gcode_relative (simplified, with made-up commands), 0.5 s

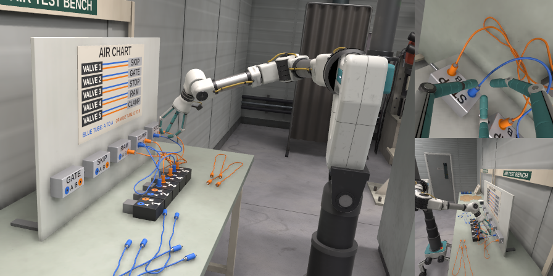R 691 -571 162, 47 -23 -85, -9 95 -30, 26, tips 0 -19 199, 17 10 199, -16 10 199. Base. Camera 153 1034 607, 21 -94 -26, -97 -23 7

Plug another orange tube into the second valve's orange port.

G91 G1 X-99.0 Y5.1 Z-14.3 A9.1 B7.2 C12.5 S25.7
